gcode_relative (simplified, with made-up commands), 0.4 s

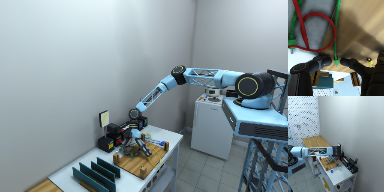R 720 60 18, -10 46 -88, -99 -11 6, 22, tips 0 -24 158, 30 125 157, 0 22 160, -30 119 162. Camera 382 921 710, 27 -92 -28, -96 -29 1

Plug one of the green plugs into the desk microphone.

G91 G1 X0.6 Y0.1 Z-5.6 A0.0 B0.0 C0.0 S22.3
M100 (index) 0.0 1.0 -1.4
